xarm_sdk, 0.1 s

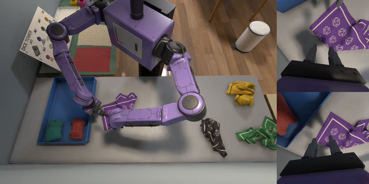R 494 57 881, -1 18 -98, -99 -12 -1, 40. L 469 192 882, 3 -19 -98, -99 -12 0, 40. Base. Camera 526 426 1757, -31 -28 -91, -65 76 -1
right.set_servo_cartesian([494.4, 57.2, 881.0, -179.5, 10.1, -82.9])
right.set_gripper_position(359)
left.set_servo_cartesian([468.7, 192.1, 881.9, -179.9, -10.9, -83.0])
left.set_gripper_position(359)
base.move(0.0, 0.0, 0.0)

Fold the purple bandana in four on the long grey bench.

right.set_servo_cartesian([480.0, 42.1, 880.8, -179.6, 11.3, -93.9])
left.set_servo_cartesian([482.0, 178.5, 881.8, -179.9, -10.4, -94.0])
